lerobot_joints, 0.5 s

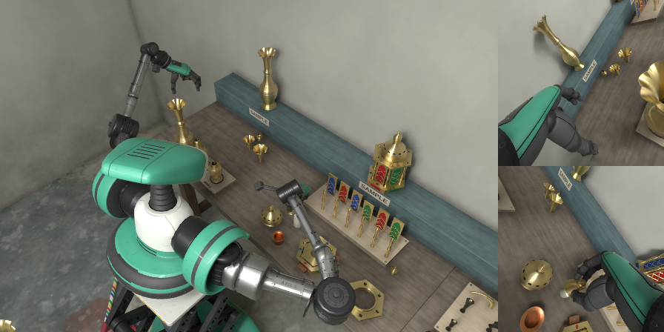R joints 86 77 -69 138 69 -68 41, 432 -177 129, -2 0 -100, 92 38 -2, 17, tips 16 30 124, 24 61 125, 5 62 125, -10 43 56, -22 42 51. L joints 87 56 -28 56 81 -99 -45, 578 480 253, 0 0 -100, -77 64 0, 86, tips 15 4 124, 24 -97 125, 6 -98 126, -10 -41 66, -21 -39 60. Torso joints 189. Base. Camera -245 -652 1208, 49 48 -73, 65 -76 -7
{"right_j1.pos": 85.7, "right_j2.pos": 76.8, "right_j3.pos": -68.9, "right_j4.pos": 137.8, "right_j5.pos": 69.2, "right_j6.pos": -68.3, "right_j7.pos": 41.1, "right_grip.pos": 18, "right_thumb_x.pos": 15.5, "right_thumb_y.pos": 29.7, "right_thumb_z.pos": 124.0, "right_index_x.pos": 24.4, "right_index_y.pos": 61.3, "right_index_z.pos": 125.2, "right_middle_x.pos": 5.5, "right_middle_y.pos": 61.9, "right_middle_z.pos": 124.8, "right_ring_x.pos": -10.4, "right_ring_y.pos": 43.2, "right_ring_z.pos": 55.7, "right_little_x.pos": -22.1, "right_little_y.pos": 42.2, "right_little_z.pos": 50.8, "left_j1.pos": 86.9, "left_j2.pos": 55.8, "left_j3.pos": -28.1, "left_j4.pos": 55.9, "left_j5.pos": 80.7, "left_j6.pos": -99.5, "left_j7.pos": -45.1, "left_grip.pos": 90, "left_thumb_x.pos": 15.1, "left_thumb_y.pos": 3.7, "left_thumb_z.pos": 124.5, "left_index_x.pos": 23.8, "left_index_y.pos": -97.1, "left_index_z.pos": 125.4, "left_middle_x.pos": 6.2, "left_middle_y.pos": -97.7, "left_middle_z.pos": 125.6, "left_ring_x.pos": -10.1, "left_ring_y.pos": -40.7, "left_ring_z.pos": 65.8, "left_little_x.pos": -21.5, "left_little_y.pos": -38.8, "left_little_z.pos": 59.8, "t1.pos": 188.7, "forward.pos": 0.0, "left.pos": 0.0, "turn_left.pos": 0.0}

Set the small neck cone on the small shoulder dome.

{"right_j1.pos": 92.0, "right_j2.pos": 53.1, "right_j3.pos": -73.8, "right_j4.pos": 131.4, "right_j5.pos": 68.2, "right_j6.pos": -73.0, "right_j7.pos": 43.2, "right_grip.pos": 2, "right_thumb_x.pos": 15.5, "right_thumb_y.pos": 38.3, "right_thumb_z.pos": 122.0, "right_index_x.pos": 23.4, "right_index_y.pos": 56.4, "right_index_z.pos": 124.2, "right_middle_x.pos": 6.5, "right_middle_y.pos": 57.9, "right_middle_z.pos": 123.4, "right_ring_x.pos": -10.8, "right_ring_y.pos": 42.8, "right_ring_z.pos": 55.3, "right_little_x.pos": -21.7, "right_little_y.pos": 42.1, "right_little_z.pos": 50.8, "left_j1.pos": 86.9, "left_j2.pos": 55.8, "left_j3.pos": -28.0, "left_j4.pos": 55.9, "left_j5.pos": 80.8, "left_j6.pos": -99.5, "left_j7.pos": -45.1, "left_grip.pos": 90, "left_thumb_x.pos": 15.0, "left_thumb_y.pos": 4.2, "left_thumb_z.pos": 123.9, "left_index_x.pos": 23.8, "left_index_y.pos": -97.0, "left_index_z.pos": 125.5, "left_middle_x.pos": 6.2, "left_middle_y.pos": -97.6, "left_middle_z.pos": 125.7, "left_ring_x.pos": -10.2, "left_ring_y.pos": -40.7, "left_ring_z.pos": 65.3, "left_little_x.pos": -21.2, "left_little_y.pos": -38.9, "left_little_z.pos": 59.9, "t1.pos": 188.6, "forward.pos": 0.0, "left.pos": 0.1, "turn_left.pos": 0.0}
